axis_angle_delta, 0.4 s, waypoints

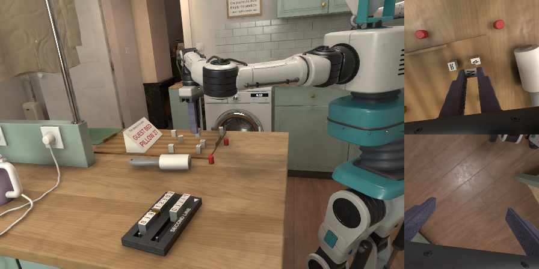R 374 -343 174, 0 0 -100, 0 100 0, 128. L 388 493 100, 1 0 -100, -67 74 -1, 19. Base. Camera -518 904 433, 85 -41 -34, -46 -89 -8

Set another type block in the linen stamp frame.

right position: 0.0 0.0 0.0; rotation: -0.94 -0.34 0.05 0.1
left position: -10.3 7.3 0.1; rotation: 0.00 0.03 1.00 24.9; gripper: 0.0
base: 0.0 0.0 0.0
